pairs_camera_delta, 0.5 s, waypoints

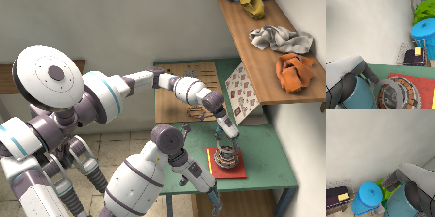R 121 286 982, 4 72 70, 75 44 -50, 119, tips 21 -14 152, 30 130 154, 6 130 155. L 332 182 1537, 6 70 71, -74 -44 50, 69, tips 21 2 154, 21 -119 156, 8 -56 78. Base. Camera 1351, -4 -72 -69

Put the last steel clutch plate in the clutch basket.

R: position x=+0 y=+0 z=+0 rotation rx=+0.0 ry=+0.0 rz=+0.0 thumb thumb_x=+0 thumb_y=+0 thumb_z=+0 | L: position x=+2 y=+43 z=+0 rotation rx=-0.3 ry=+0.6 rz=+0.1 grip=-15 thumb thumb_x=+0 thumb_y=-7 thumb_z=+1 index index_x=+0 index_y=+6 index_z=+1 middle middle_x=+0 middle_y=+0 middle_z=+0 | base forward=+0 left=+0 turn_left=+0.0
